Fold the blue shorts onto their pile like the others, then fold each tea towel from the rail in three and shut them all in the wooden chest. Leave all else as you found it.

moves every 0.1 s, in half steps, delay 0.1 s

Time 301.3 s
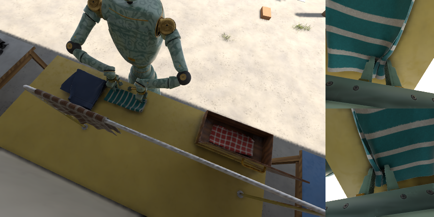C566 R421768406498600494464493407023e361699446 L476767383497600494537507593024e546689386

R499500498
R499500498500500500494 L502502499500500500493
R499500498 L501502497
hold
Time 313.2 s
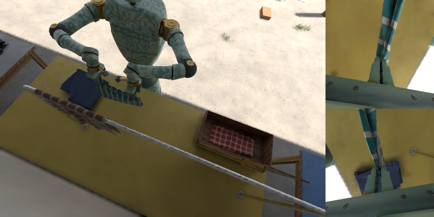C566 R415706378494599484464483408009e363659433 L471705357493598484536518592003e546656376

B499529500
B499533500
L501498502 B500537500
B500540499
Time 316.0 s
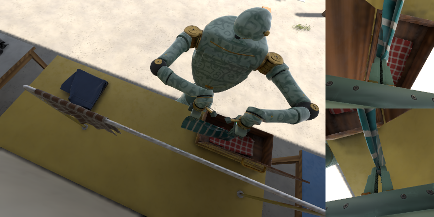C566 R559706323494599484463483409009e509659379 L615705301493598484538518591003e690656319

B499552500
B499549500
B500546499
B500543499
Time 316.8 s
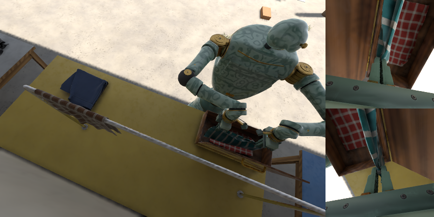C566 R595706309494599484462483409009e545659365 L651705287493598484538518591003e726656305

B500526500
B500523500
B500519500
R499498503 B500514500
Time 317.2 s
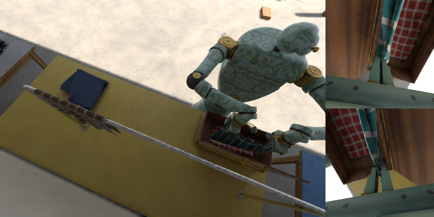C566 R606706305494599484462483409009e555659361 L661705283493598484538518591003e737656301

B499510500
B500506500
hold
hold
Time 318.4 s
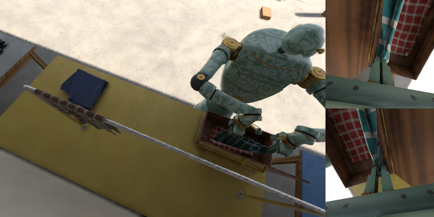C566 R610706303494599484462483409009e560659359 L666705281493598484538518591003e741656299

hold
hold
R502506499498500501500 L501506502498500501500
R502514499495500502500 L503514503495500502500
R504526498491498504500 L508526503493498503500
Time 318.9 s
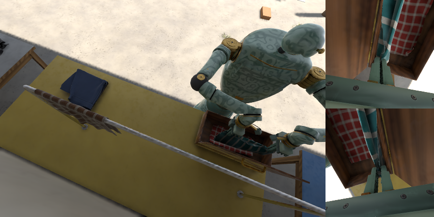C566 R610707303493598483462482409009e560660359 L666706281493598483538518591003e741656299

R505534496489498505500 L507534501489498505500
R504540494487498506500 L506542499486498504500
R502544490485498506500 L505546498485496505500
R498544486486498504500 L500546491487496506500
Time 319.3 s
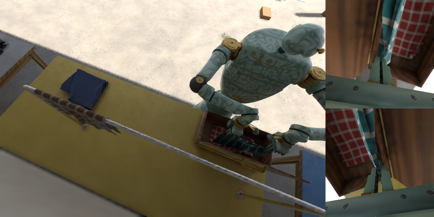C566 R611714302490596475464473410009e560665359 L667714281490596475536527589003e744661300

R494544481488498503500 L495542485489500505500
R488542473489498505500 L490540474488500503500
R485540465489500505500 L486540464488500503500
R487538466491500504500 L486540464491500504500
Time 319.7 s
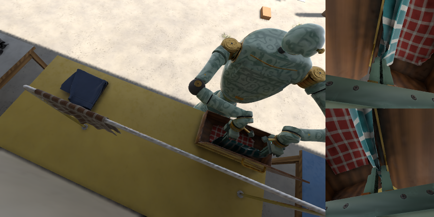C566 R609724297487594467467465412009e560673360 L666723277488594467534535587003e745667300

R490538474492500501500 L490538474491500504500
R499538494498500501500 L498538495498500501500
R506538515505500498500 L506538515505500498500
R512536532509500496500 L512536532509500496500
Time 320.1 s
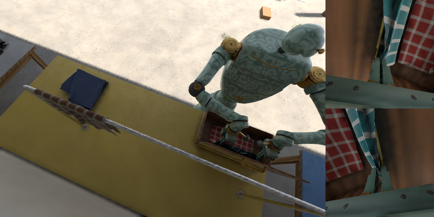C566 R608732293486592465467462414009e562679360 L664731273486593465533538586003e743673301

R513534540511500495500 L516536541511500495500
R516532545514500496500 L518532545513500494500
R518530547515500495500 L518528545514500496500
R518526545513500494500 L518528545514500496500
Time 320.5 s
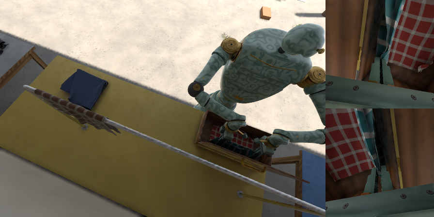C566 R611739301489596472466470411009e561682362 L667738281490595472534530589003e744676301

R518526545513500494500 L518528545513500494500
R515530544513500494500 L517528543513500494500
R514532542514500496500 L517530543513500494500
R515532539512500497500 L516534541511500495500
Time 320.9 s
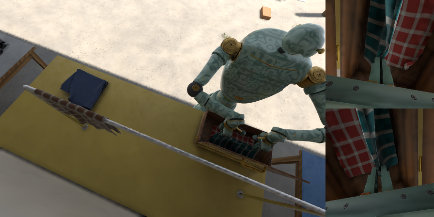C566 R614746311493598481465480409009e561685363 L671745290493598481535520591003e746678302

R517534538511500495500 L514534537511500495500
R515536539511500495500 L514536537512500497500
R512536536511500495500 L514536537512500497500
R512534532509500496500 L515534533509500496500
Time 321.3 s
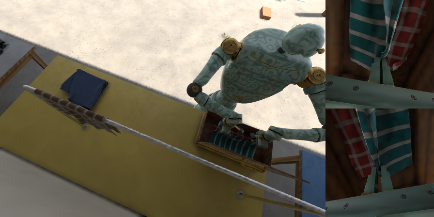C566 R617753318496599489464489407009e561689365 L674752298495599489536512593003e747681304

R512528527507500497500 L512528527507500497500
R510522522505500498500 L507522521505500498500
R505516515504500498500 L506516515505500498500
L503508507
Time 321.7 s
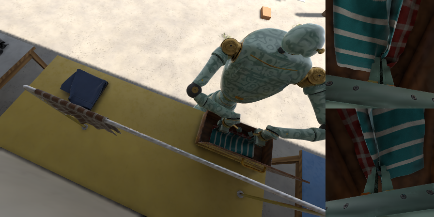C566 R620759323498600494464494407009e562693366 L676758303498600494536506593003e747684305

hold
hold
hold
hold
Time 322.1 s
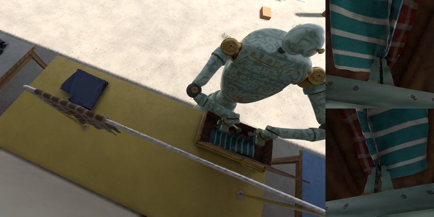C566 R620759324498600495464494407009e562693367 L676759304498600495536505593003e747685305

hold
R502500504503500501500 L502500505502500499500
R503502507504500500500 L503500507504500498500
R504502509505500498500 L504502509505500498500
R503502512505500498500 L504500509
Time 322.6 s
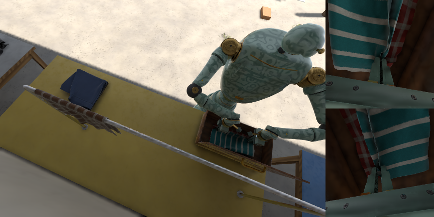C566 R620760325498600497464496407009e562693366 L676759304499600497536503593003e747685305

R503500512505500498500 L503500512504500498500
R504500514504500498512 L506502513504500498518
R506500513 L506502513504500498500
R506500513500500500513 L506500513502500499515
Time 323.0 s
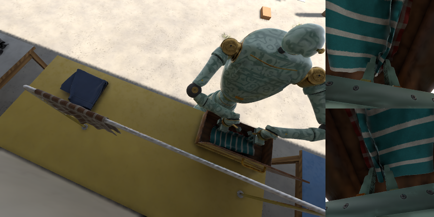C566 R621760327500600500464500407021e562693367 L677759307500600500536500593021e747685305

R506498513 L504500514
R504496514500500500510 L506498513500500500510
R503494512e499504503 L505494511
R505492511e499502503 L504492509
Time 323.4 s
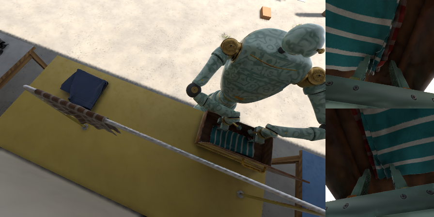C566 R622760330500600500464500407044e562693367 L678759309500600500536500593044e748685305

R503494507 L502494505
hold
hold
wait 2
R500488500 L500490500
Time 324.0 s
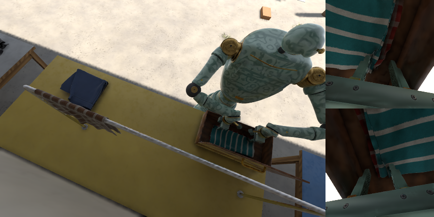C566 R622759331500600500464500407044e561694368 L679758310500600500536500593044e748685305

R500476500500500500503 L499478498500500500503
R499462498 L498462496
R498452496 L496452495500500500503
R496440491496500502500 L495444489496500502500
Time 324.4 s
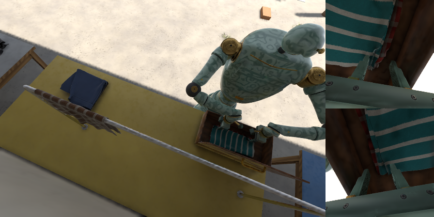C566 R622754331500600500464500407047e560691367 L679754310500600500536500593047e749682305

R494434487493500503506 L494436485493500503503
R493432484491500504500 L491432480489500505500
R490434478487500506503 L489434476487500506503
R490434472485500506500 L490434472486500504500
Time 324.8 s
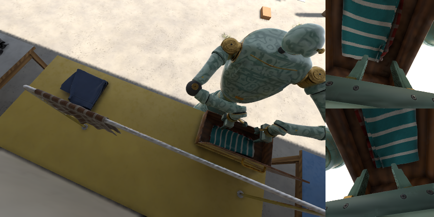C566 R621741328498600495464495407053e559682364 L677741307498600495536505593053e750675303

R489436470485500506500 L488436468486500504503
R489442470489500505500e499468492 L486442469487500506500
R488452473489500505504 L487450471489500505500
R490464478491500504500 L489462476491500504500
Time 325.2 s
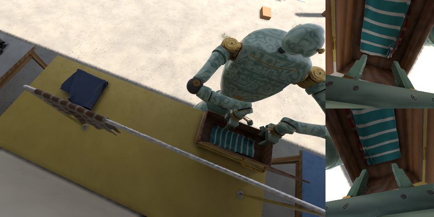C566 R619730322495599486464485408056e558673362 L675730301495599487536514592059e750668302

R493474484 L492472482493500503500
R496486491496500502500
hold
R501500502500500500500 L500500500
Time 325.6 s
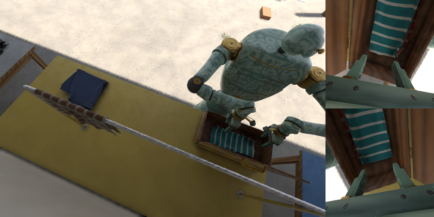C566 R617722318493598481465479409060e558670361 L673722296492598481535521591059e750666302

L500498500
hold
hold
B500497500
B500493500
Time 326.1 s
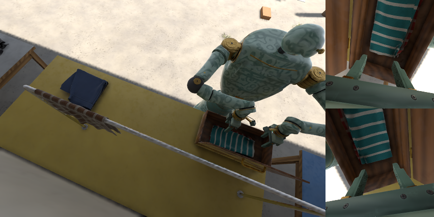C566 R617723318492598481465479409060e558670361 L673722296492598481535521591059e750666302

B501487500
B501481500
B501476500
B501471501
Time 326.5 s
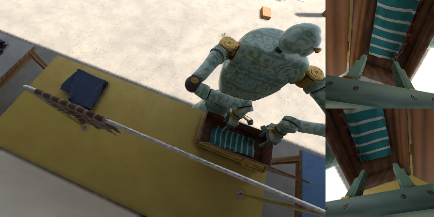C566 R613723319492598481465479409060e553670363 L669722298492598481535521591059e745666303

B502466501
B502461501
B502457500
B503452500
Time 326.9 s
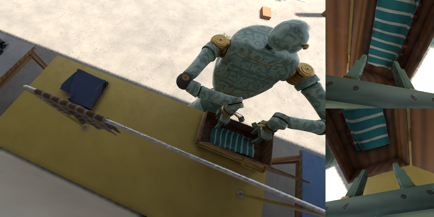C566 R600723324492598481465479409060e540670367 L656722302492598481535521591059e732666308

B503448501
B503444501
B503441501
B503439501
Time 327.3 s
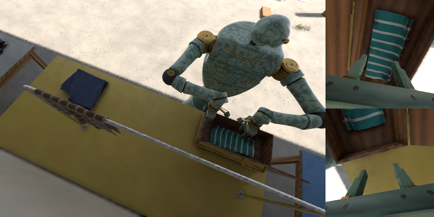C566 R580723331493598481465479409060e520670374 L636723309492598481535521591059e712666315

B503436501
B503433501
B503432501
B504430501
